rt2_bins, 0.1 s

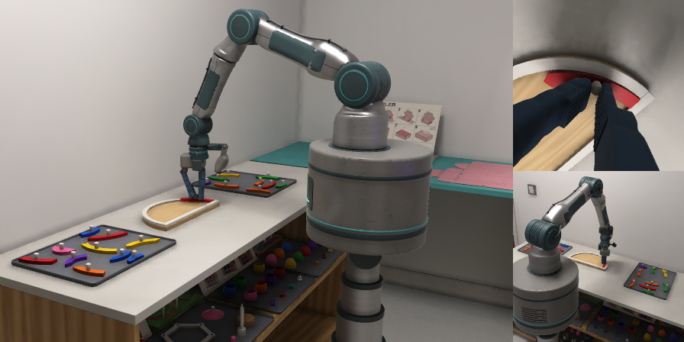R 551 -264 798, -1 0 -100, -100 -8 1, 10. Base. Camera 147 1602 1332, 11 -97 -23, -99 -11 2

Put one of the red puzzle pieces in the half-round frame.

0 128 128 127 128 128 128 233 128 128 128
